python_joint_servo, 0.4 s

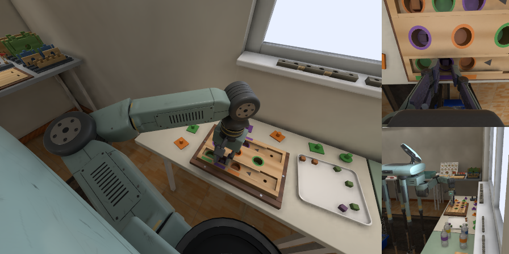R joints -88 97 74 137 74 96 129, 523 101 56, 0 1 -100, 1 -100 -1, 25. Torso joints 585. Base. Camera 223 43 514, 58 37 -73, 54 -84 0
arm.servo_j([-1.540, 1.690, 1.290, 2.395, 1.286, 1.677, 2.250])
arm.gripper.move(0.025)
torso.move(0.585)
base.move(0.000, 0.000, 0.000)

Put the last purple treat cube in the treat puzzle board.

arm.servo_j([-1.466, 1.725, 1.248, 2.383, 1.232, 1.681, 2.202])
